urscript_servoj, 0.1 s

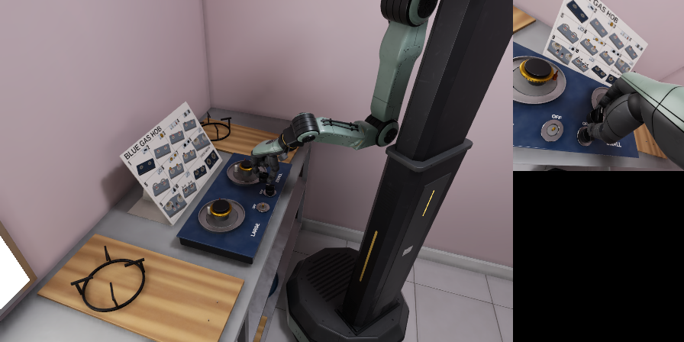R joints -87 -9 121 -34 -93 57, 205 373 150, 2 1 -100, 92 38 2, 15, tips 20 32 148, 21 78 150, 8 54 76, -13 52 67. Torso joints 776. Base. Camera -555 878 865, 67 -42 -61, -52 -85 1
servoj([-1.5228, -0.1506, 2.1130, -0.5926, -1.6264, 0.9932])
rq_move(222)
set_thumb([0.020, 0.032, 0.148])
set_index([0.021, 0.078, 0.150])
set_middle([0.008, 0.054, 0.076])
set_ring([-0.013, 0.052, 0.067])
set_torso([0.776])
set_base([0.000, 0.000, 0.0000])

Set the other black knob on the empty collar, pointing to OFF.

servoj([-1.6288, -0.1422, 2.0825, -0.5829, -1.6010, 1.0051])
rq_move(255)
set_thumb([0.021, 0.047, 0.145])
set_index([0.022, 0.065, 0.146])
set_base([0.000, 0.000, 0.0004])
